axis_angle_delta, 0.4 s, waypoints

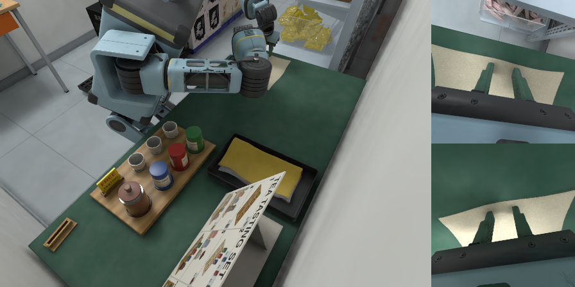R 359 136 20, 6 13 -99, -91 41 0, 34. L 448 333 21, 11 23 -97, 91 -41 0, 34. Base. Camera 401 -810 729, -13 61 -78, 99 15 -4

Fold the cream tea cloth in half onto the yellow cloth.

right position: 0.0 0.1 -0.6
left position: 0.0 0.1 -0.5; rotation: -0.01 0.03 -1.00 0.1
base: 0.0 0.0 0.0
